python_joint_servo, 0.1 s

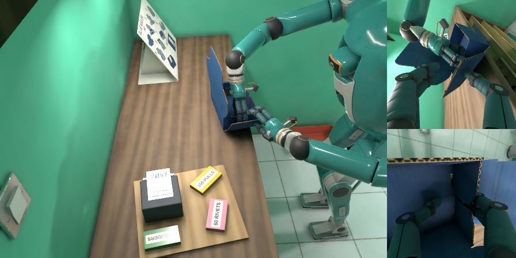R joints 84 25 -59 69 86 -74 -44, 534 70 30, -6 42 -91, -13 90 42, 41, tips 0 -28 145, 12 30 147, -12 31 147. L joints 29 68 -26 109 136 -29 -63, 495 170 118, 44 -87 -22, -28 10 -95, 46, tips 0 33 145, 12 -30 147, -12 -30 147. Torso joints 452. Base. Camera 694 1060 907, 2 -73 -68, -100 3 -6
right.servo_j([1.471, 0.438, -1.029, 1.196, 1.497, -1.293, -0.766])
right.gripper.move(0.041)
right.move_thumb(0.000, -0.028, 0.145)
right.move_index(0.012, 0.030, 0.147)
right.move_middle(-0.012, 0.031, 0.147)
left.servo_j([0.510, 1.194, -0.446, 1.904, 2.381, -0.501, -1.099])
left.gripper.move(0.046)
left.move_thumb(0.000, 0.033, 0.145)
left.move_index(0.012, -0.030, 0.147)
left.move_middle(-0.012, -0.030, 0.147)
torso.move(0.452)
base.move(0.000, 0.000, 0.000)

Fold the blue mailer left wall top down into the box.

right.servo_j([1.463, 0.431, -1.030, 1.186, 1.497, -1.283, -0.775])
right.gripper.move(0.051)
right.move_thumb(0.000, -0.038, 0.147)
left.servo_j([0.522, 1.142, -0.410, 1.882, 2.320, -0.531, -1.215])
left.gripper.move(0.044)
left.move_thumb(0.000, 0.031, 0.145)
left.move_middle(-0.012, -0.031, 0.147)
